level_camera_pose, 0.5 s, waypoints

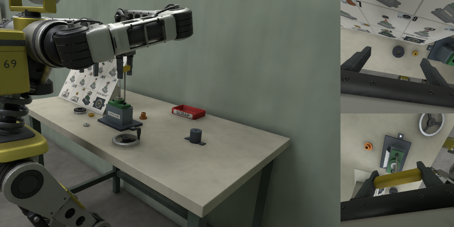R -168 169 1030, 0 100 0, -22 1 -97, 83. L -372 203 1231, 0 100 0, 75 0 -66, 110. Base. Camera 388, 2 30 95, 100 -6 0
R458542508500600500478501403083 L407551558500600500575500434110 B500500500

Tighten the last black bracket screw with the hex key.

R457543508500600500403500475074
